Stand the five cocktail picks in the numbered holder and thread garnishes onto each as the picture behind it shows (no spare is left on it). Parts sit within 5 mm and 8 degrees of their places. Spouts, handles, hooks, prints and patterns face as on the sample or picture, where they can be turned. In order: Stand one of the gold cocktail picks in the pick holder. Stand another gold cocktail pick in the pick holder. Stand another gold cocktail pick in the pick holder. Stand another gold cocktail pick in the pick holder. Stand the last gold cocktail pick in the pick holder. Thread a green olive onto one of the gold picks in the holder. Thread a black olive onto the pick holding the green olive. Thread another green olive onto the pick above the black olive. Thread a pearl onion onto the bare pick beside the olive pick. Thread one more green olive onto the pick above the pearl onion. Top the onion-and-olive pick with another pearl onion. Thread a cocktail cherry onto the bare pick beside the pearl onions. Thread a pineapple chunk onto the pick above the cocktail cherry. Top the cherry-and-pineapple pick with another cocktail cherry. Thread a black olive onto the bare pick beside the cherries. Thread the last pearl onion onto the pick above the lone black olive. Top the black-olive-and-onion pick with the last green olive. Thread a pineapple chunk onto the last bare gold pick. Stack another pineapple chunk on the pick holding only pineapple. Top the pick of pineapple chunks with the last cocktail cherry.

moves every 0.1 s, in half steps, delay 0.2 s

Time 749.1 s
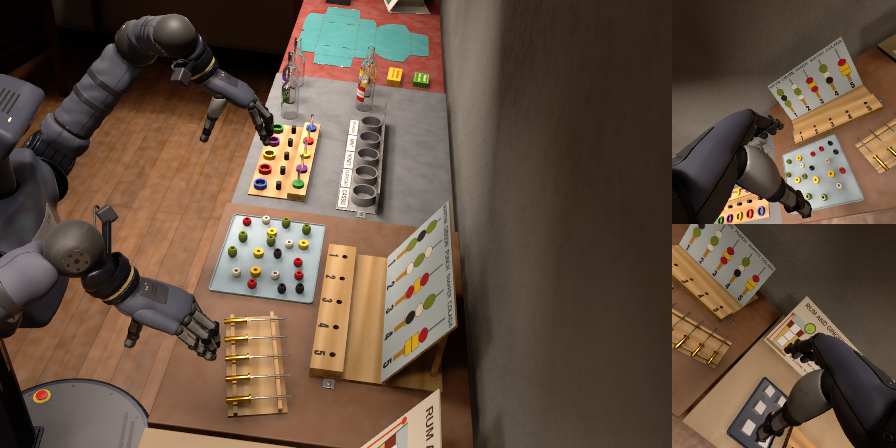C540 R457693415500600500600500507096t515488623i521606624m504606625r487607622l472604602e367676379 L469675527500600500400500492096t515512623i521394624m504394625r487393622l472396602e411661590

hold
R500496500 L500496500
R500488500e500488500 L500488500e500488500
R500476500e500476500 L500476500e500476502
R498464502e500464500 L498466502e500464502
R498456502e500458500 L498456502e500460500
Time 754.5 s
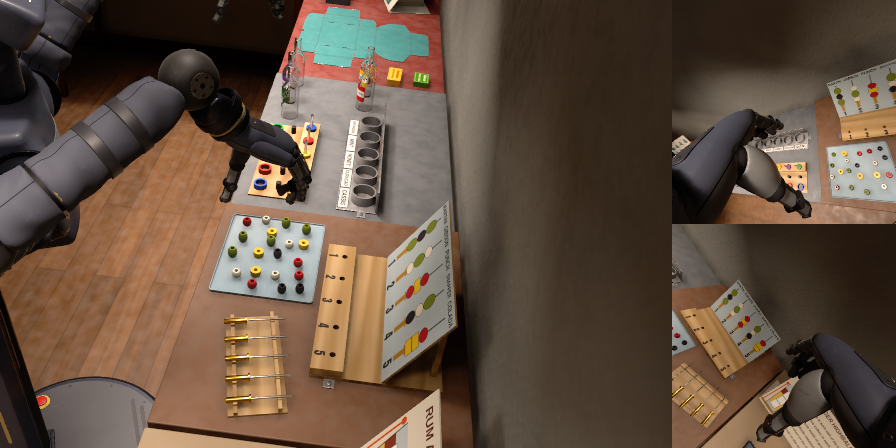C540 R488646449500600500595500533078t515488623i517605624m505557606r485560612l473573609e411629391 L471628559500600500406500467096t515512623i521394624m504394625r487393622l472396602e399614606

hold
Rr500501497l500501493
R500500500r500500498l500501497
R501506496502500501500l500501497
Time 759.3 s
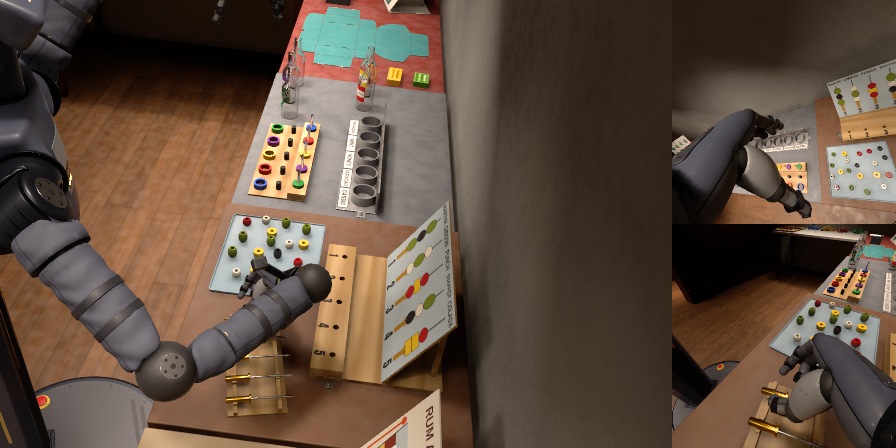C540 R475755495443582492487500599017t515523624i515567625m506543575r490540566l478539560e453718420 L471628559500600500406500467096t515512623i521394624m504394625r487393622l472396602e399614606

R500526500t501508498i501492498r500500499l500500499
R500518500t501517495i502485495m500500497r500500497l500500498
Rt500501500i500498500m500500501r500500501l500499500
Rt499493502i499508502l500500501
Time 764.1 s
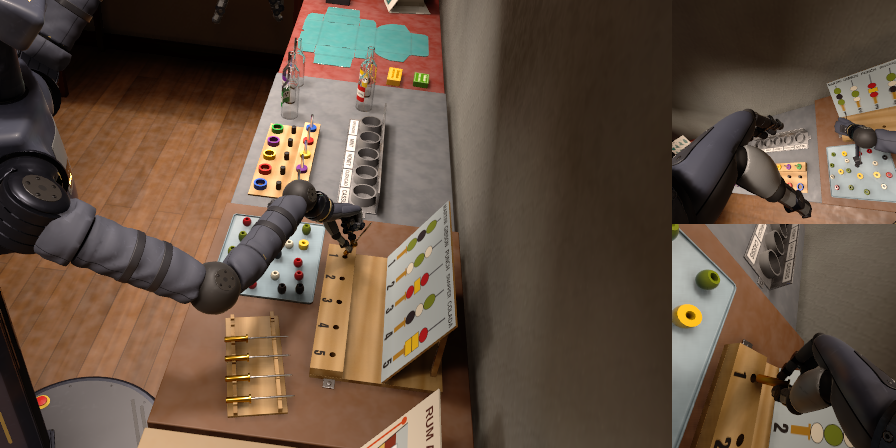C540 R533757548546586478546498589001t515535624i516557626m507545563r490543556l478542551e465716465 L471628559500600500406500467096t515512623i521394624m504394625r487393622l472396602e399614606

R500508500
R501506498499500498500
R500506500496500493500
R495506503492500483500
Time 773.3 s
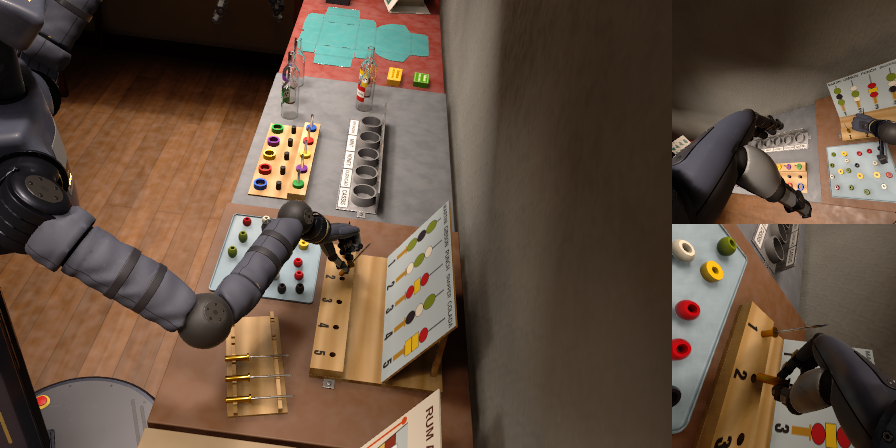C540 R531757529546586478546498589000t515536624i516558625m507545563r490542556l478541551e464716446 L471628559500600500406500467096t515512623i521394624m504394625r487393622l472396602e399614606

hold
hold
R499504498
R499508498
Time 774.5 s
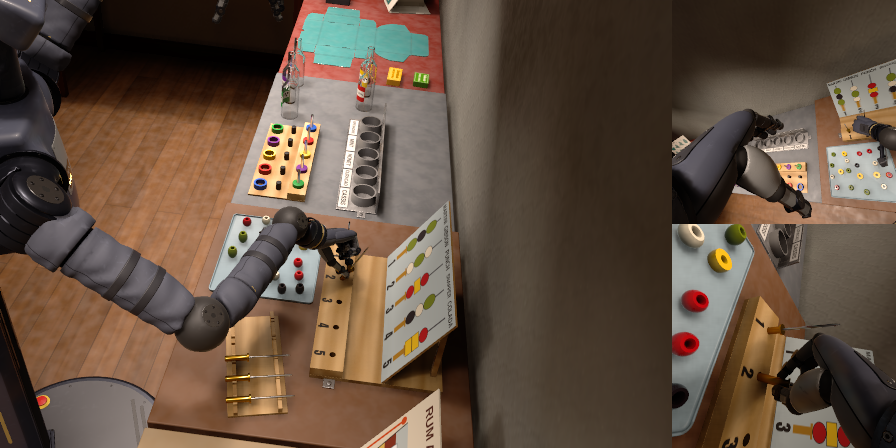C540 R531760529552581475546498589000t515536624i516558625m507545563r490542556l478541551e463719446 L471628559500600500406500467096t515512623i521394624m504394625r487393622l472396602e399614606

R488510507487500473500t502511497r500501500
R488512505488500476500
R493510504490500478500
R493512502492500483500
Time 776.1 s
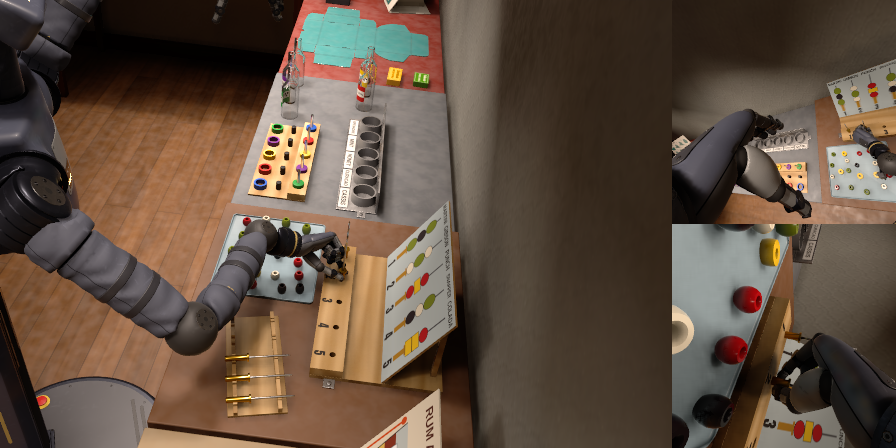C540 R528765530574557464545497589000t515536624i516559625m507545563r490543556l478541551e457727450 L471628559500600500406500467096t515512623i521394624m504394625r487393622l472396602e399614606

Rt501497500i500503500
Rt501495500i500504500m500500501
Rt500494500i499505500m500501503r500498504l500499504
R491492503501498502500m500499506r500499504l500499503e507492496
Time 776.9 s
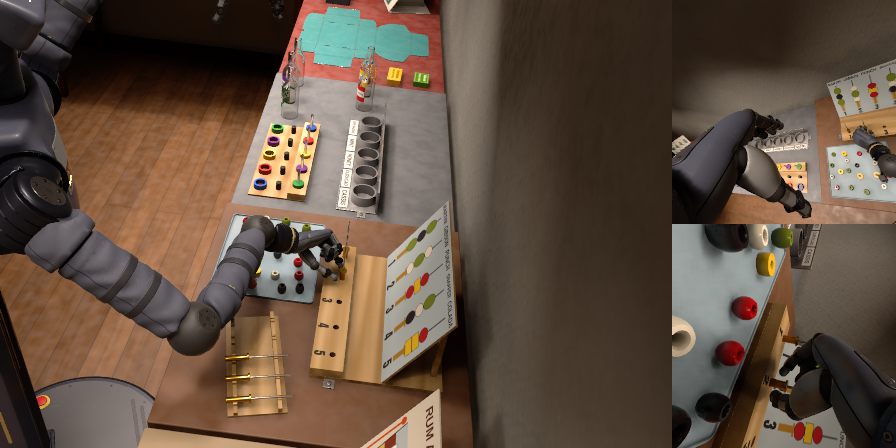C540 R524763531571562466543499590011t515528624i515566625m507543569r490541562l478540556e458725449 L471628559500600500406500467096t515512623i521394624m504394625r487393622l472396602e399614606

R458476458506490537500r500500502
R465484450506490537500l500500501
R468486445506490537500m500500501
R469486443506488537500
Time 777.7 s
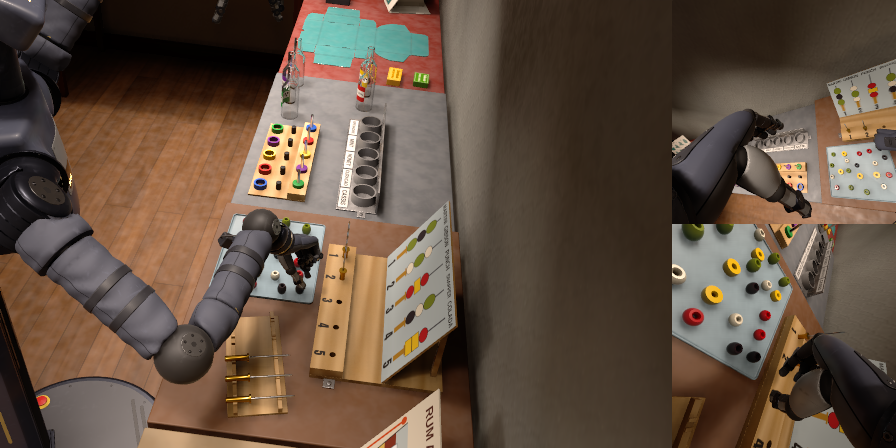C540 R506755514536591481526510596011t515528624i515565626m506544574r490540566l478539560e459714426 L471628559500600500406500467096t515512623i521394624m504394625r487393622l472396602e399614606

R472498441506490537500
R471502443506490537500
R470504445506488537500
R470508445506488537500
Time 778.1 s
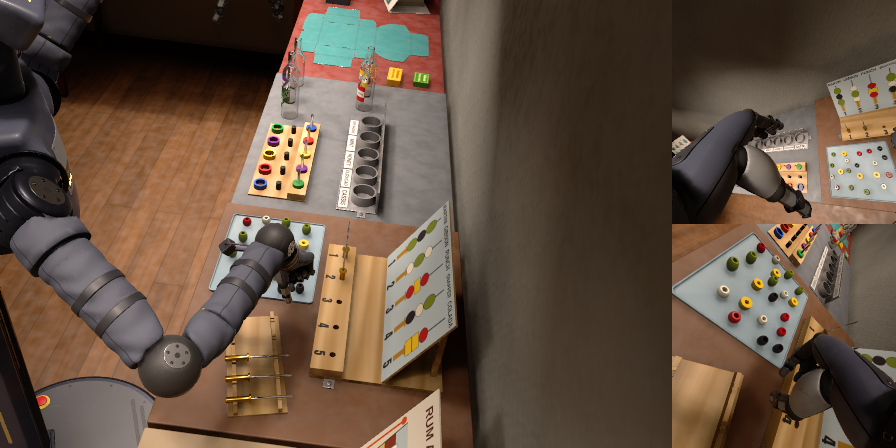C540 R498754502512598487516511598011t515528624i515565626m506544574r490540566l478539560e456708415 L471628559500600500406500467096t515512623i521394624m504394625r487393622l472396602e399614606

R470512445506490537500
R470514445506490537500
R470514445506488537500
R470516445506488537500
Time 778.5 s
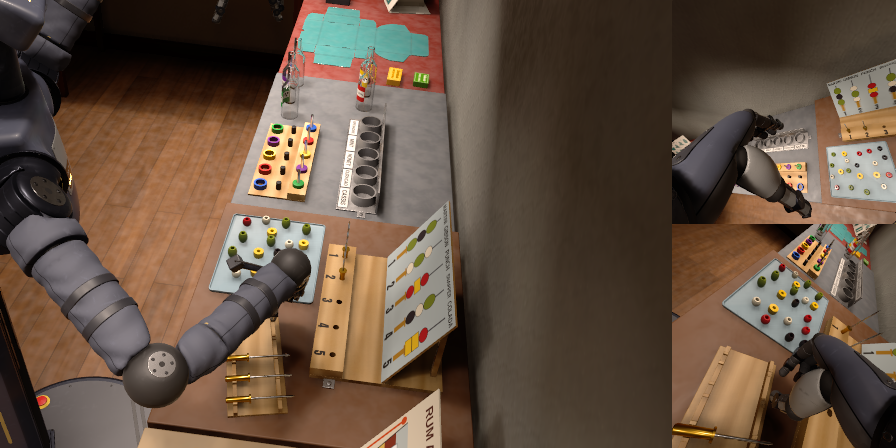C540 R491756490487599491505510599011t515528624i515565626m506544574r490540566l478539560e452705408 L471628559500600500406500467096t515512623i521394624m504394625r487393622l472396602e399614606

R472516446504488535500
R472518448504490535500
R472518448504490535500
R474516455505490533500
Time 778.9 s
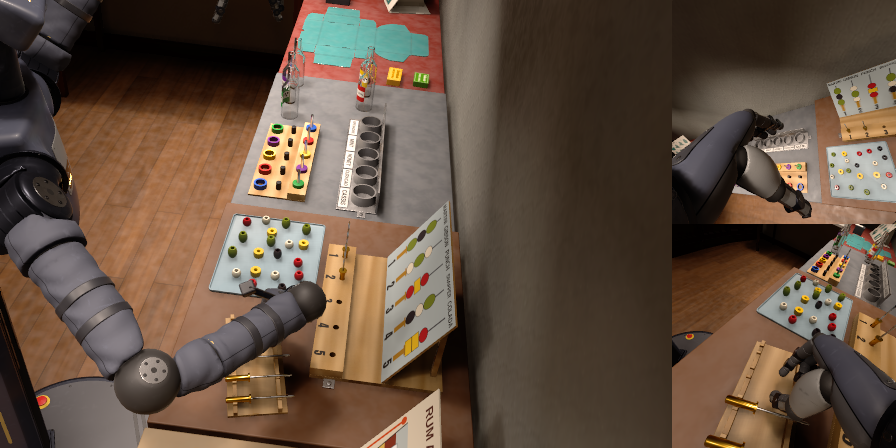C540 R485759480465593493495506600011t515528624i515565626m506544574r490540566l478539560e449706406 L471628559500600500406500467096t515512623i521394624m504394625r487393622l472396602e399614606

R479512465503492524500
R488508478502494515500
hold
R498500499499500502500
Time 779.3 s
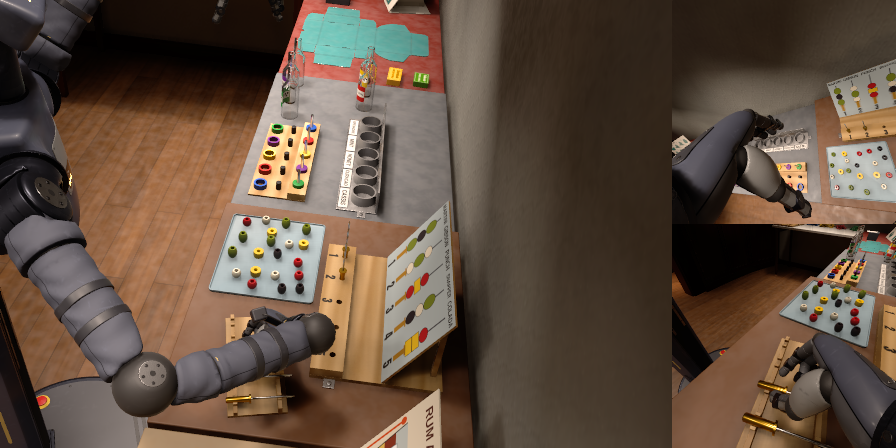C540 R479762470445583493488500599011t515528624i515565626m506544574r490540566l478539560e448708406 L471628559500600500406500467096t515512623i521394624m504394625r487393622l472396602e399614606

hold
hold
R500516506
R501530511e507508512
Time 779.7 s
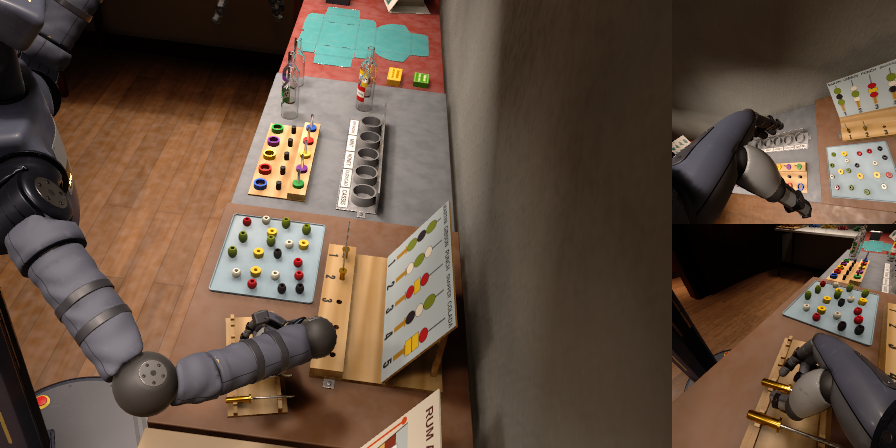C540 R478762469443582493487500599011t515528624i515565626m506544574r490540566l478539560e448708406 L471628559500600500406500467096t515512623i521394624m504394625r487393622l472396602e399614606

R499532510
R500522506t500504500i500495500
R499518504t500505500
R500514500i500494500
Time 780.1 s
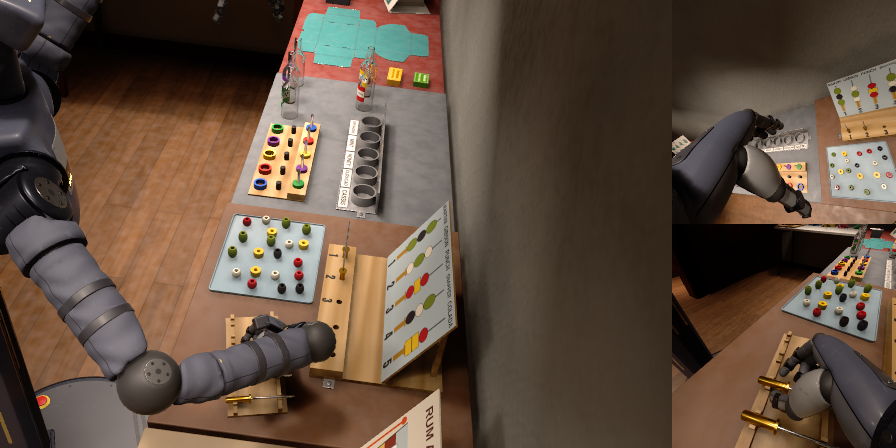C540 R478767471443582493487500599011t515528624i515565626m506544574r490540566l478539560e449709408 L471628559500600500406500467096t515512623i521394624m504394625r487393622l472396602e399614606

Rt500504500i501494500
R500502500t500504500i501494500
Rt500504500i501494500
Rt500501500i500497499
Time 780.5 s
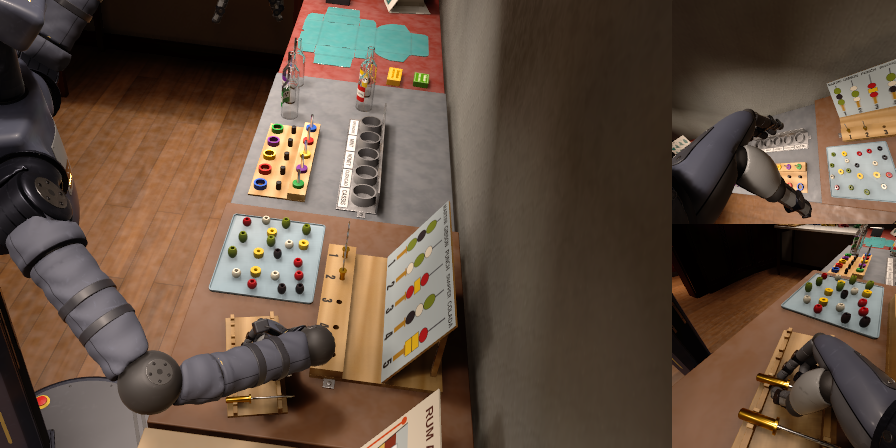C540 R478770471443582493487500599003t515533624i516559626m506544574r490540566l478539560e449711409 L471628559500600500406500467096t515512623i521394624m504394625r487393622l472396602e399614606

Rt500505498i501493497m500500499r500500499l501500499
Rt501510496i502489495m500500497r500500497l501500497
R500496500t501512496i502488496
R500480500498504493500m500500497r500500497
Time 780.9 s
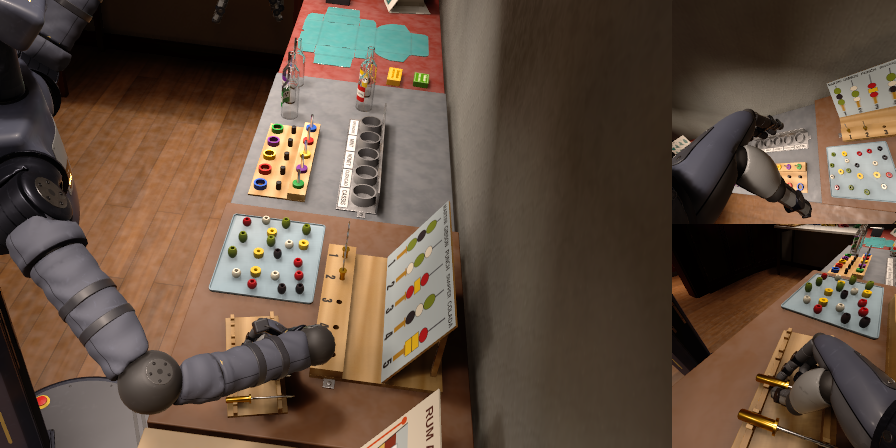C540 R478770471443582493487500599001t515534624i516557626m506544574r490540565l479539559e449711409 L471628559500600500406500467096t515512623i521394624m504394625r487393622l472396602e399614606

R503460503497508482500m500500497r500500497l501500497
R514452515495512474500m500500497
R527454529495514469500i502489496m500500497r500500497
R546466543495516467500m500500497r500501497l500500498
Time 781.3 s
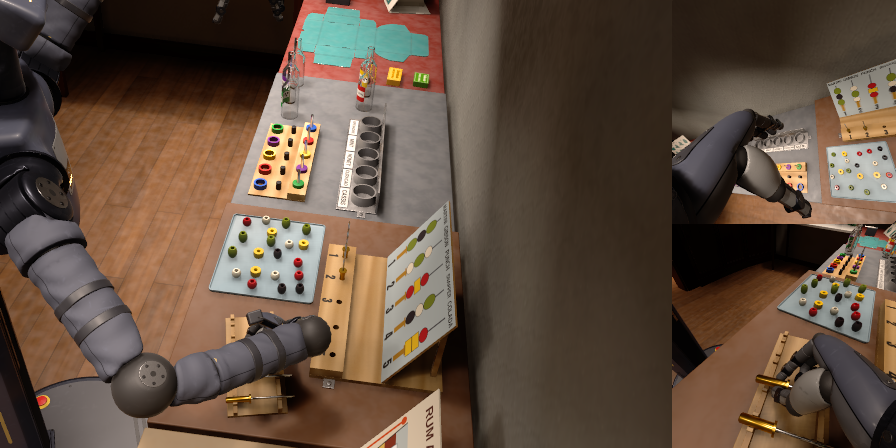C540 R479766471448585493490502599001t515534624i516556626m506544570r490540562l479539556e448708406 L472628559500600500406500467096t515512623i521394624m504394625r487393622l472396602e399614606

R559478553496518465500
R566486559496518465500m500500497r500501497l500501498
R565486561496516465500
R562486558494516465500t502511497m500500497r500501498
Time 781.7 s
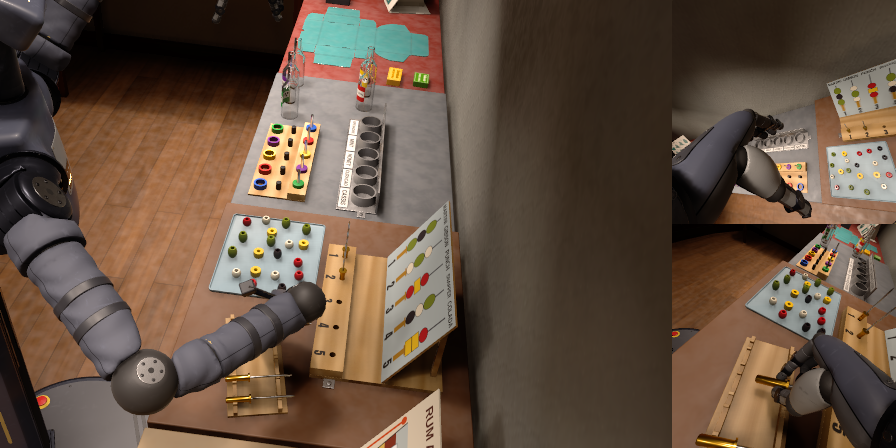C540 R490759481472596494505507600001t515534624i516556626m506544567r490541558l479539553e449705405 L471628559500600500406500467096t515512623i521394624m504394625r487393622l472396602e399614606

R562486558494516465500
R561486560494516463500m500501498r499501499l500501499e527500535
R563486561494518463500
R564486559494518465500
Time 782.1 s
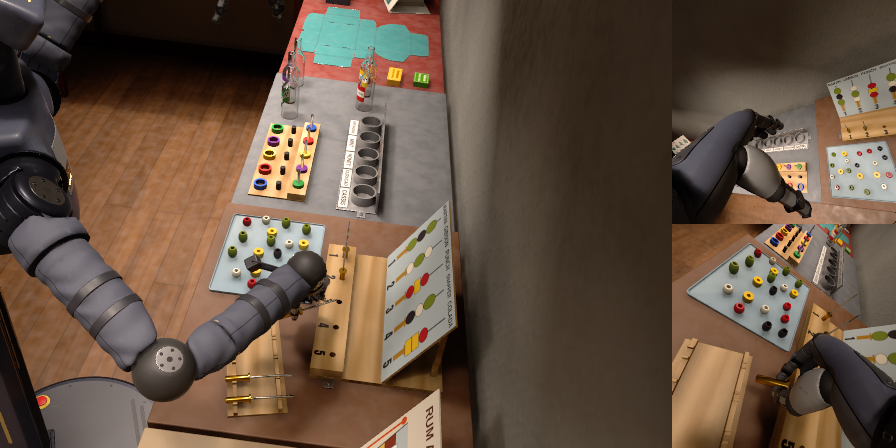C540 R503756492493599493517509598001t515534624i516556626m506544564r490541557l479540552e454706412 L471628559500600500406500467096t515512623i521394624m504394625r487393622l472396602e399614606

R563490556494516465500
R560496551494516463500
R554504543494518463500
R540514527494518465500
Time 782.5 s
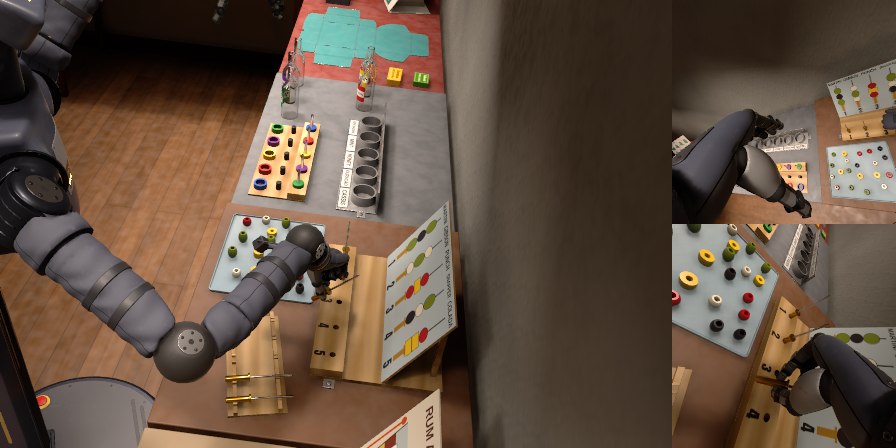C540 R519753506520597487532506595001t515534624i516556626m506545563r490542556l478541551e460707421 L471628559500600500406500467096t515512623i521394624m504394625r487393622l472396602e399614606

R526522510495516467500
R515522500495512474500
R509518498497508480500
R503510497497504489500
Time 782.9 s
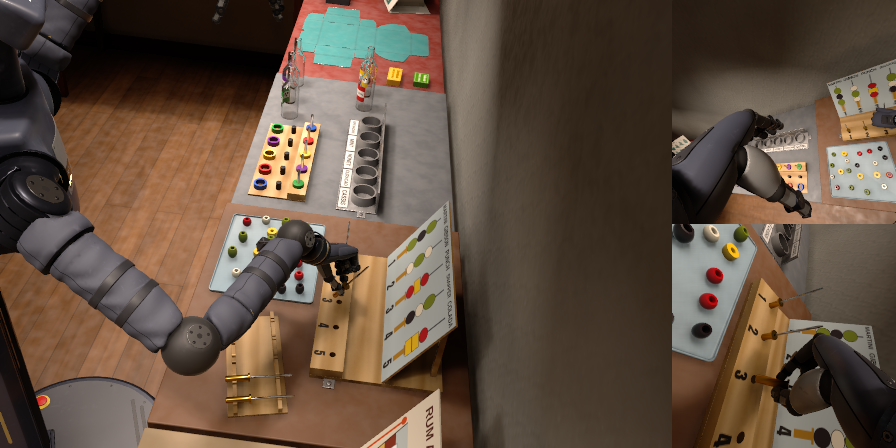C540 R528755511539590480543501590001t515534624i516556626m506545563r490542556l478541551e461712428 L471628560500600500406500467096t515512623i521394624m504394625r487393622l472396602e399614606

R501504498
hold
hold
hold
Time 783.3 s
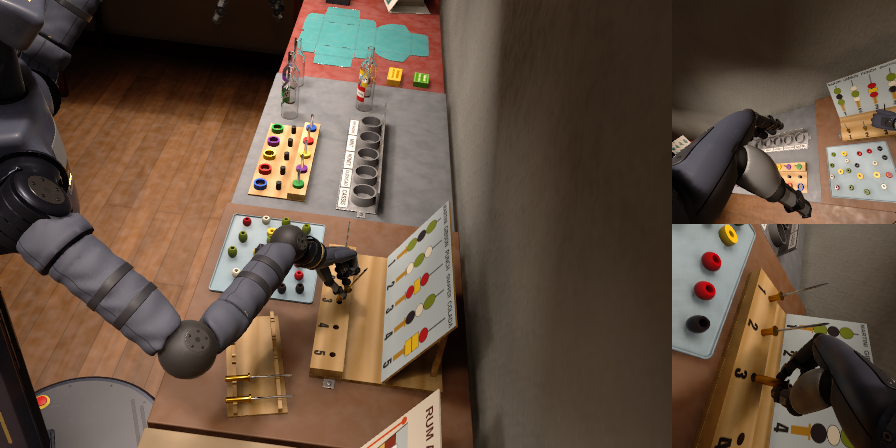C540 R529757510546586477546498589001t515534624i516556626m506545563r490542556l478541551e460714429 L471628559500600500406500467096t515512623i521394624m504394625r487393622l472396602e399614606

R499504502502502501500
R499508502
R501510502t502512496r500501500l500501500
R502508501
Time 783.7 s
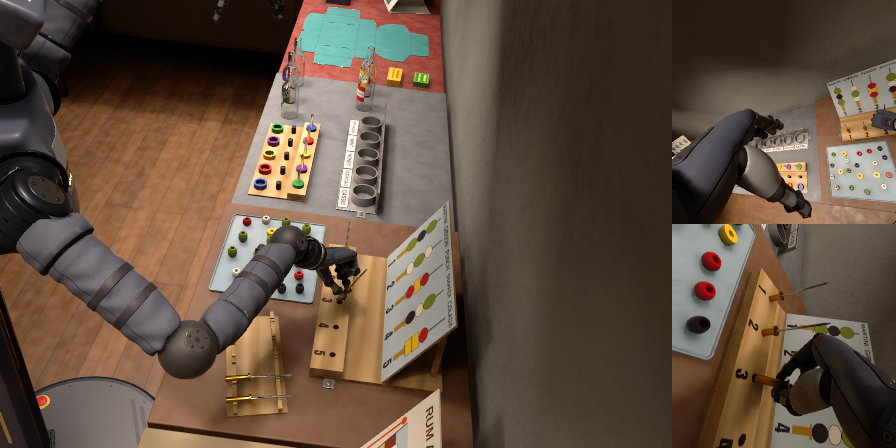C540 R529758510546586478547498588001t515534624i516556626m506545563r490542556l478541551e460715429 L471628559500600500406500467096t515512623i521394624m504394625r487393622l472396602e399614606

R500506500499500498500
R500506500497500495500
R495506503492500485500
R491504503488500476500
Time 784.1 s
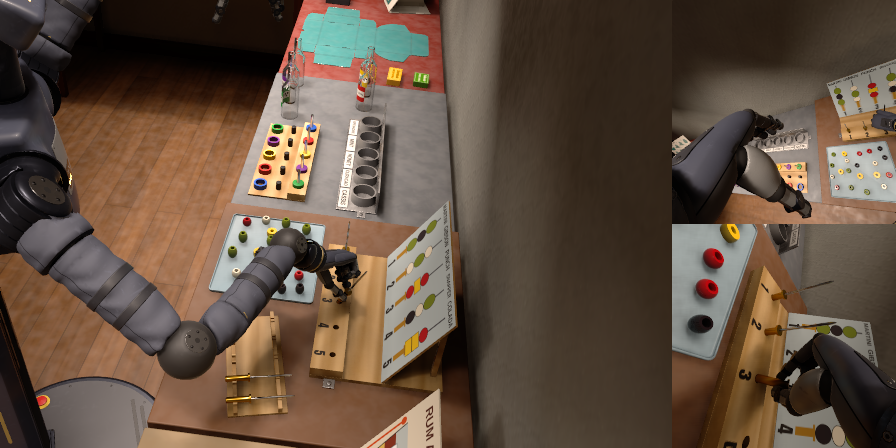C540 R529760511547585477547498588001t515535624i516556626m506545563r490543556l478542551e459716429 L471628559500600500406500467096t515512623i521394624m504394625r487393622l472396602e399614606

R486506506486500471500
R486508506486500471500
R488510507487500473500
R490510505488500476500
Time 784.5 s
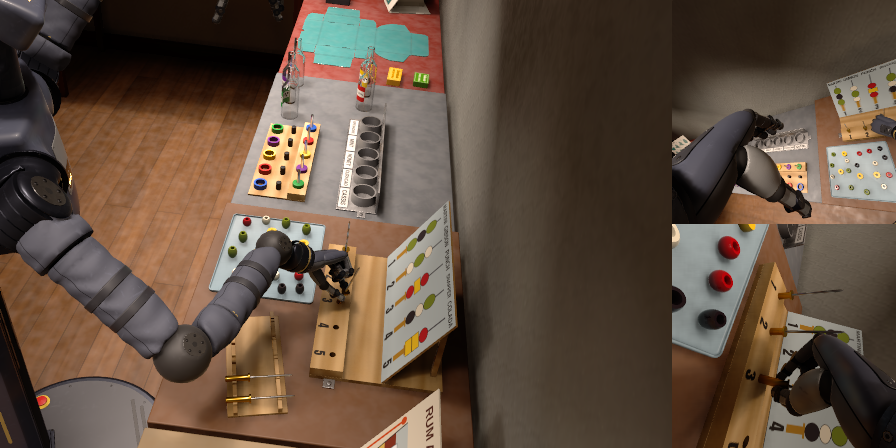C540 R528761511561574470547497588001t515535624i516556626m506545563r490543556l478542551e457719430 L471628559500600500406500467096t515512623i521394624m504394625r487393622l472396602e399614606

R491514503489500480500
R493512502492500483500
R496512501
R498510499499500496500e501502502
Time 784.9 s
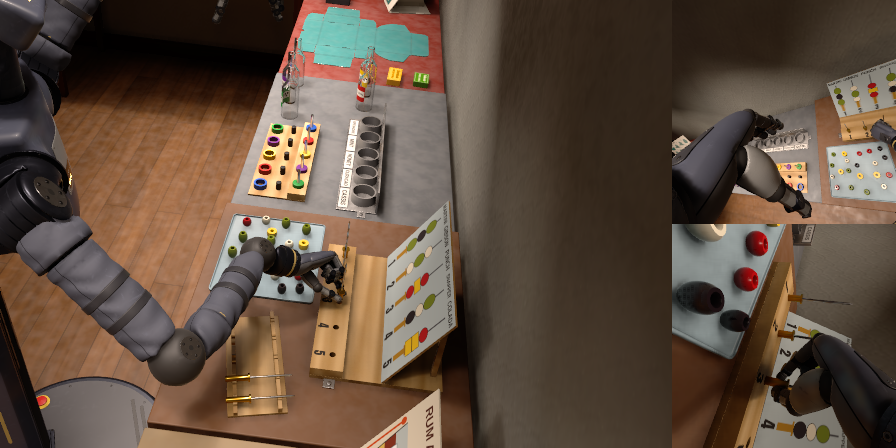C540 R527762512571561465546497589001t515535624i516556626m506545563r490543556l478542551e454724432 L471628559500600500406500467096t515512623i521394624m504394625r487393622l472396602e399614606

R500510500
R500508500
hold
Rt503511497
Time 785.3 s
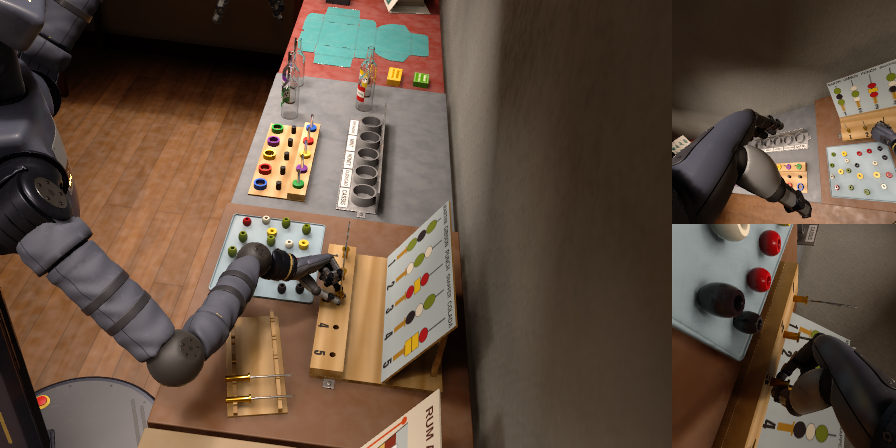C540 R526764512574557464546496589001t515535624i516556626m506545563r490543556l478542551e453725433 L471628559500600500406500467096t515512623i521394624m504394625r487393622l472396602e399614606

R500504500499500502500
hold
Rt503510497i501490497
Rt502505499i501496499
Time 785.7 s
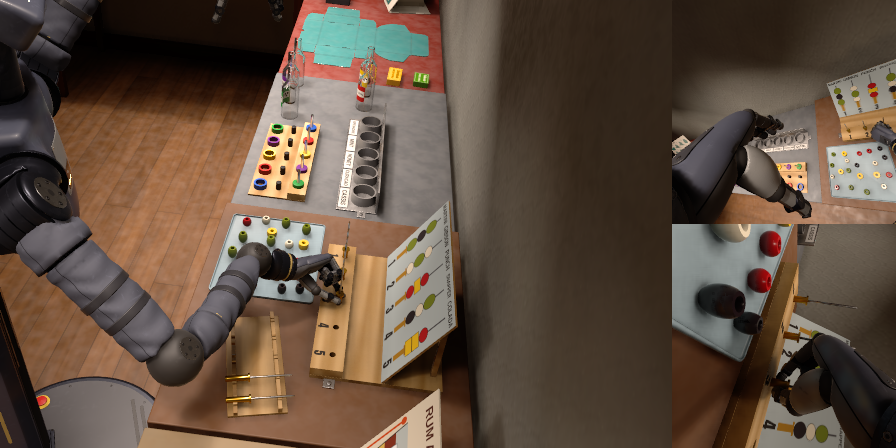C540 R526764512574557464546496589001t515535624i516556626m506545563r490543556l478542551e453725433 L471628559500600500406500467096t515512623i521394624m504394625r487393622l472396602e399614606

R498502499t500499500i500501500
Rt500498500i500502500
Rt500497500i500503500
Rt500496500i499504500
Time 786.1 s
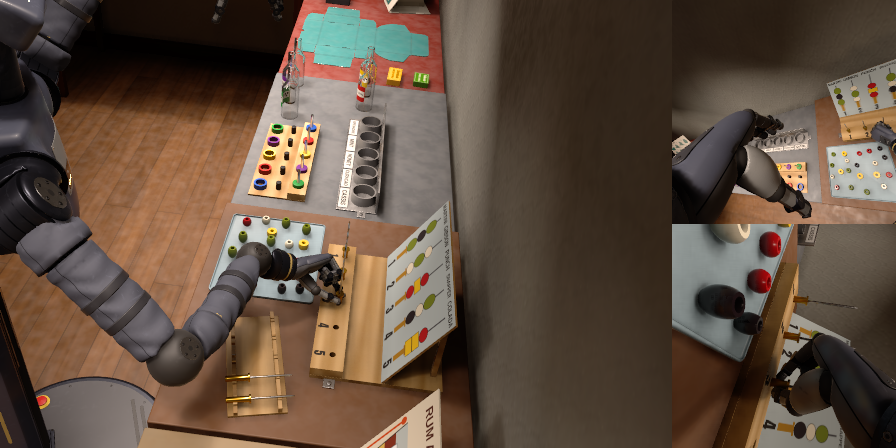C540 R526764512574557464546496589003t514533624i516558626m506545563r490543556l478542551e454725433 L471628559500600500406500467096t515512623i521394624m504394625r487393622l472396602e399614606

Rt500494500i499507500m500500502r500498502l500499501
Rt500497500m500499507r500499504l501498505
R498496501m500499505l500499503
R482486505502498507500t501500500m500499507r500499507l501499505
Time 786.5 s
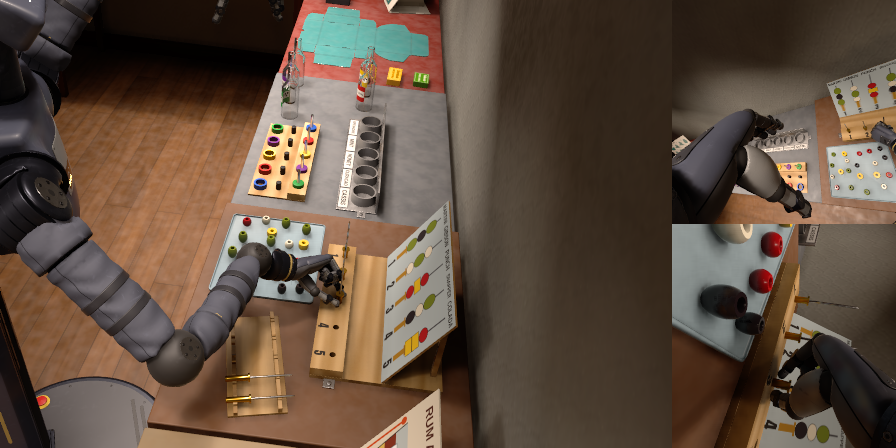C540 R526765512573558464546496589011t514528624i515563626m506545564r490542557l478541552e453725433 L471628559500600500406500467096t515512623i521394624m504394625r487393622l472396602e399614606

R463474506502496515500m500501504r500499505l501499504
R451466496503492524500r500499505
R448466485505490533500i500499499m500500502l500499502
R455474468506488537500
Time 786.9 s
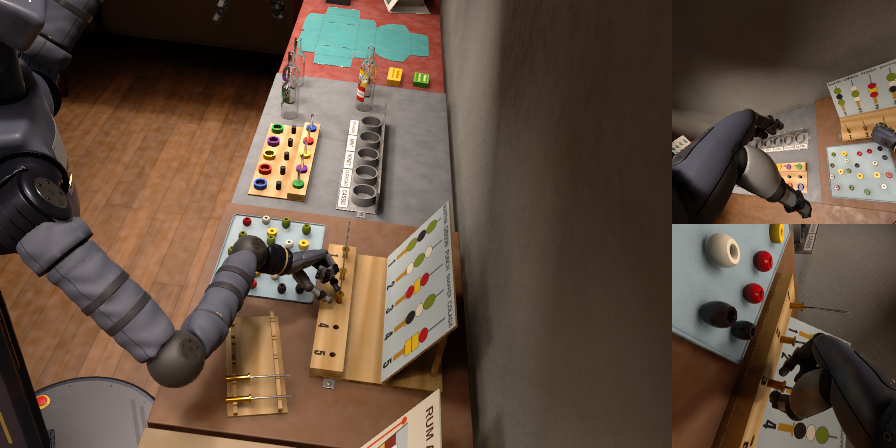C540 R521762513570563467544499590012t515528624i515566626m506544571r490540564l479539558e454724431 L471628559500600500406500467096t515512623i521394624m504394625r487393622l472396602e399614606

R464482458506488537500l500500501
R471484452506488537500m500500501
R471486450506488537500m500500502
R472486448506490537500
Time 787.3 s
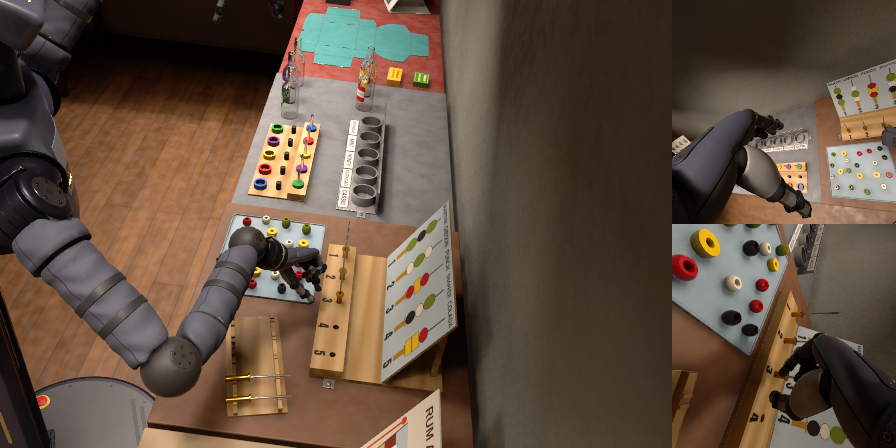C540 R511757506554580475536505593011t515528624i515565625m506544573r490540566l478539559e454716421 L471628559500600500406500467096t515512623i521394624m504394625r487393622l472396602e399614606

R472488448506490537500
R472492448506488537500
R474494448506488537500
R474496448506490537500
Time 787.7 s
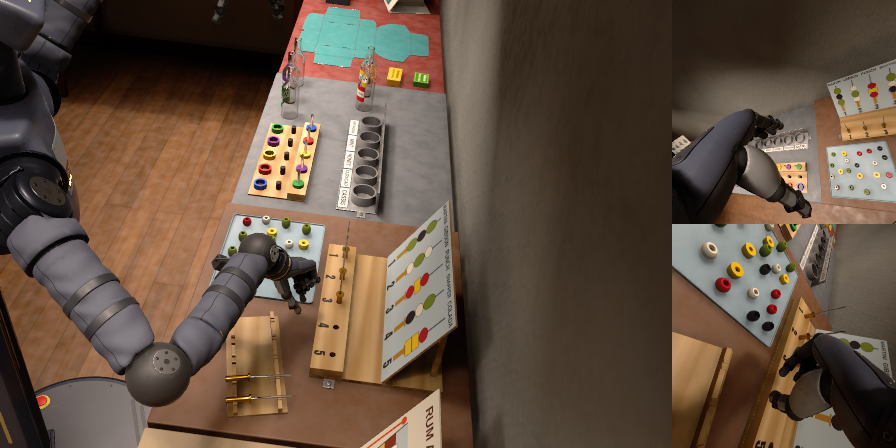C540 R505755497535592481527509596012t515528624i515565625m506544574r490540566l478539560e452706409 L471628559500600500406500467096t515512623i521394624m504394625r487393622l472396602e399614606

R473500450506490537500
R473504450506488537500
R473506450506488537500
R473508450506490537500
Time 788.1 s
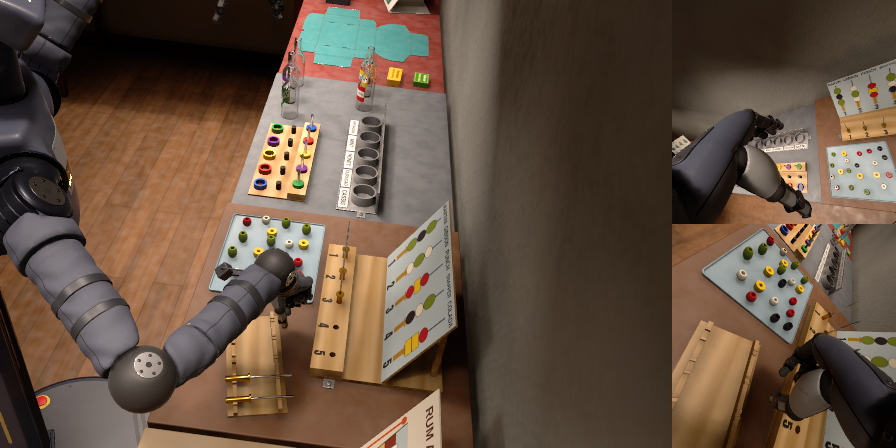C540 R497755485508599487515511598012t515528624i515565625m506544574r490540566l478539560e449699402 L471628559500600500406500467096t515512623i521394624m504394625r487393622l472396602e399614606

R473512450506490537500
R473514450506488537500
R473516450506488537500
R472518452506488537500
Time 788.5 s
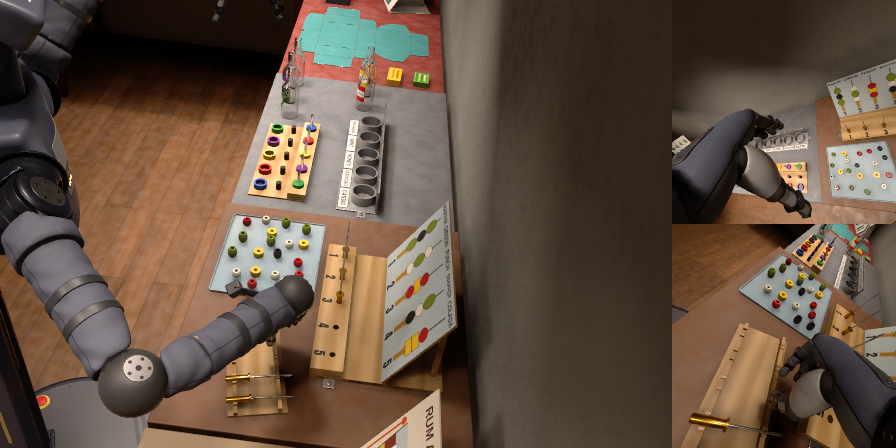C540 R491757474483598492504509599012t515528624i515565625m506544574r490540566l478539560e446698399 L471628559500600500406500467096t515512623i521394624m504394625r487393622l472396602e399614606

R474518453506488535500
R474516453504488535500
R476516455503490532500
R479514465503492526500
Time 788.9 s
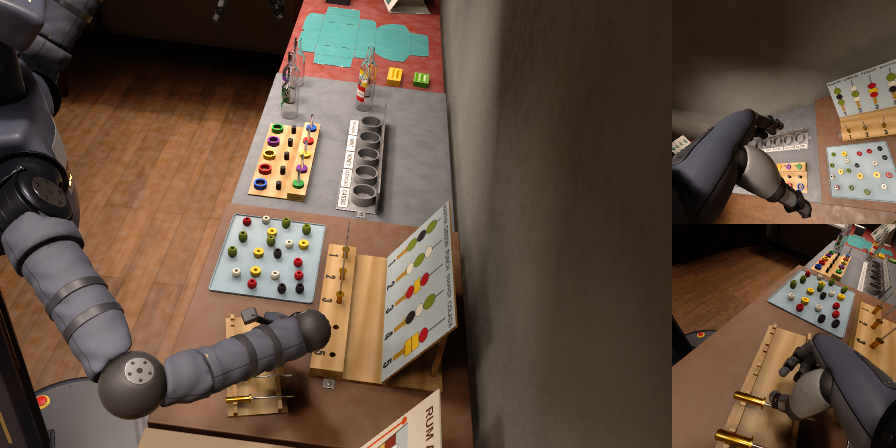C540 R484760464458591494493504600012t515528624i515565625m506544574r490540566l478539560e446700400 L471628559500600500406500467096t515512623i521394624m504394625r487393622l472396602e399614606

R487510475503494520500
R493506488501496511500
hold
hold
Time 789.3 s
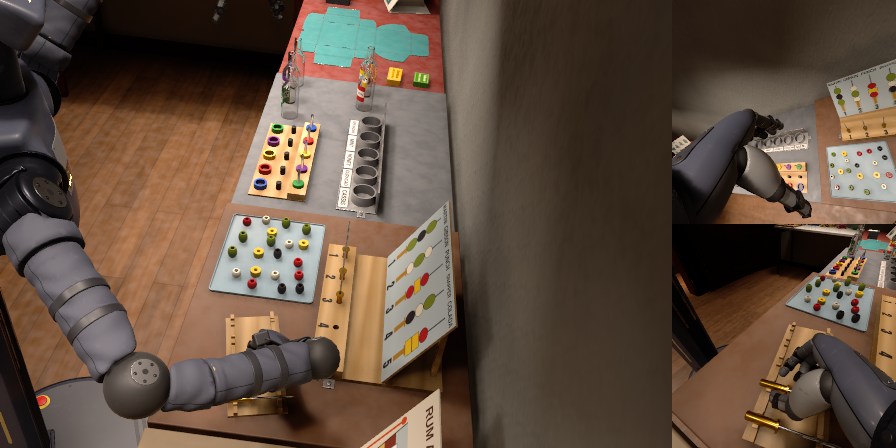C540 R480762457443582493487500599012t515528624i515565625m506544574r490540566l478539560e447702402 L471628559500600500406500467096t515512623i521394624m504394625r487393622l472396602e399614606

hold
R498514506e507502506
R499528510e507506511
R500530508
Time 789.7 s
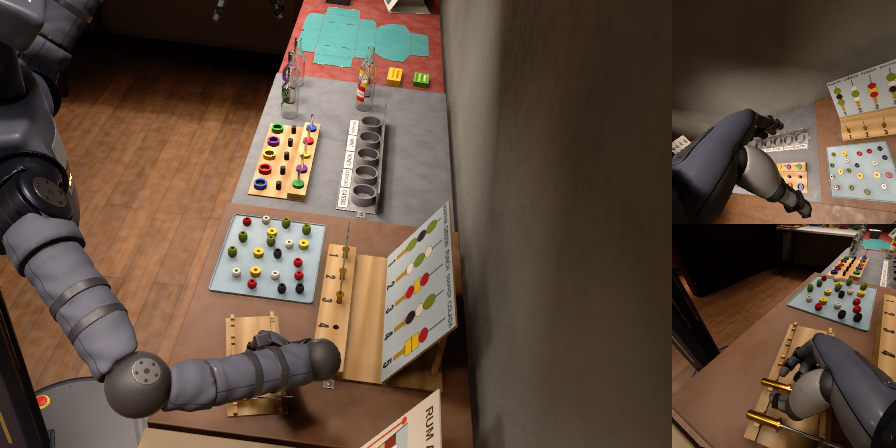C540 R480762457443582493487500599012t515528624i515565625m506544574r490540566l478539560e447703402 L471628559500600500406500467096t515512623i521394624m504394625r487393622l472396602e399614606

R501524504t500504500i500497500
R499518502i500496500
R499512502t500504500
R500506500t500504500i500496500
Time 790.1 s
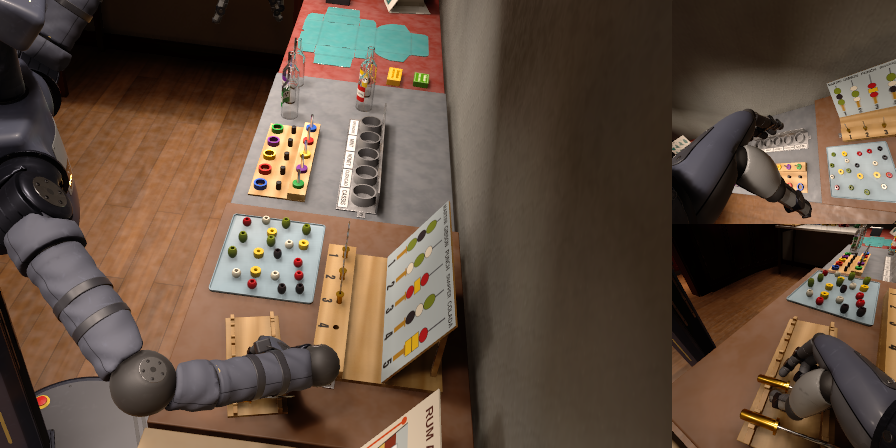C540 R480768458443582492487500599011t515528624i515565625m506544574r490540566l478539560e448704404 L471628559500600500406500467096t515512623i521394624m504394625r487393622l472396602e399614606

R500502500t500504500i501496500
Rt500504500
Rt500504500i501496500
Rt500502499i500498499
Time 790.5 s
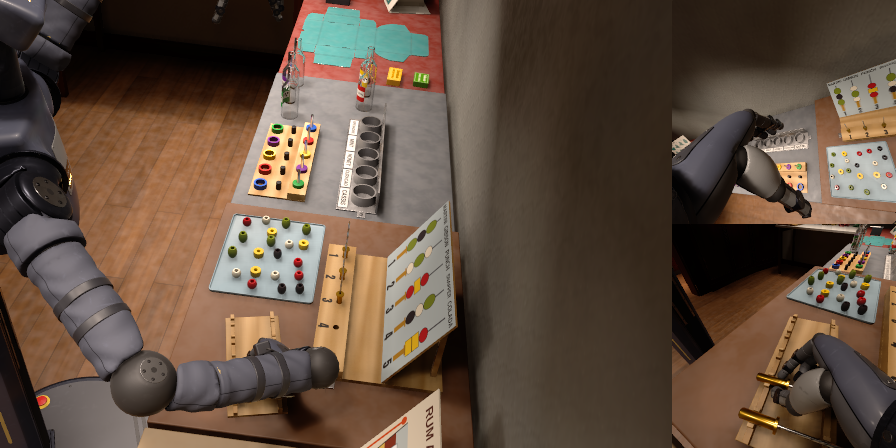C540 R480770458443582493487500599003t515534624i516559625m506544575r490540566l478539560e448705405 L471628559500600500406500467096t515512623i521394624m504394625r487393622l472396602e399614606

Rt500506498i500494498m500500498r500500499l501500499
R500496500t500510496i501490496m500500497r500500497l501500497
R499480502498504493500t501510497
R501462504496508484500t501510497i502489497m500500497r500500497
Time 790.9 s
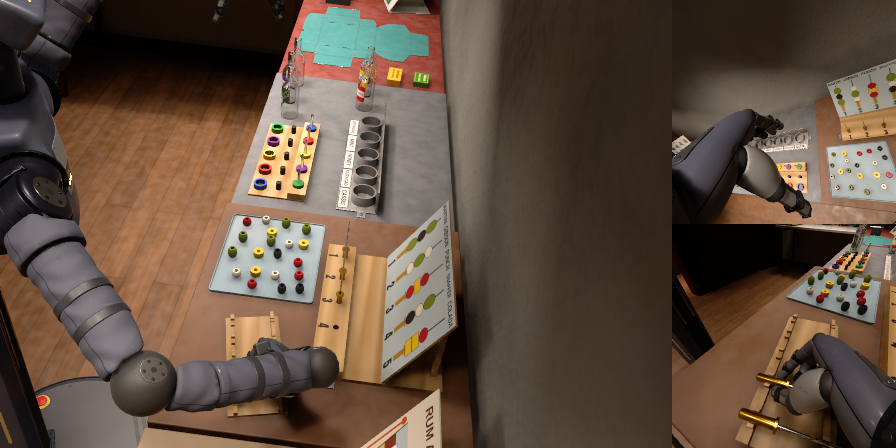C540 R480770458443582493487500599001t515535624i516558625m506544574r490540565l479539559e448705405 L471628559500600500406500467096t515512623i521394624m504394625r487393622l472396602e399614606

R513452512497512474500m500500497r500500497l501501497
R527454523496514470500m500500497
R544464536495516467500m500500497r500500497
R555478548494518465500i501490496m500500497r500501497l500500498
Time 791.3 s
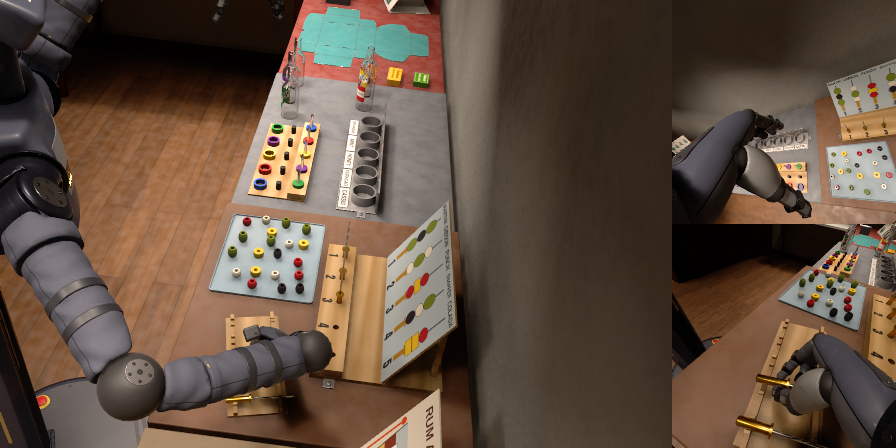C540 R482762460455589494494504600000t515536624i516558625m507544570r490540562l479540555e445700399 L471628559500600500406500467096t515512623i521394624m504394625r487393622l472396602e399614606

R562486552494518465500
R562486552494518465500m500500497r500501497l500500498
R560486551494516465500
R558486551494516463500
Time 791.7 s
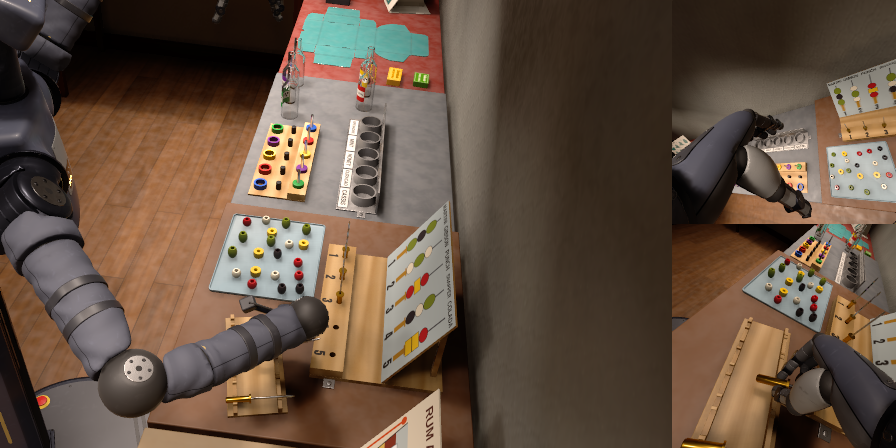C540 R495758470477597494508508599000t515535624i516557625m507544567r490541558l479540553e446698399 L471628559500600500406500467096t515512623i521394624m504394625r487393622l472396602e399614606

R558486551496516463500m500500497r500501499l500501499e520500518
R560486551496516465500
R560488551494518465500
R558490551494518465500t502511497r499501499l500501499
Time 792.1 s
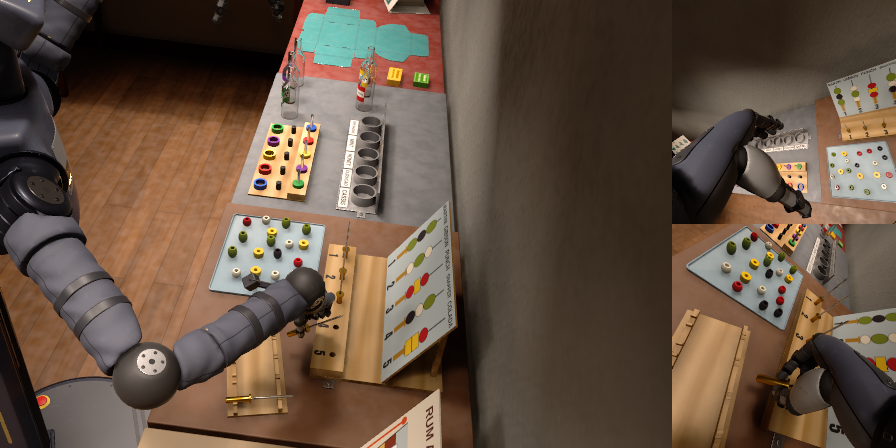C540 R509755481502600491522508597001t515535624i516557625m507545564r490541557l479541552e450699403 L471628559500600500406500467096t515512623i521394624m504394625r487393622l472396602e399614606

R552496543494516463500
R547506533494516463500
R534516518494516465500
R521520506495516467500
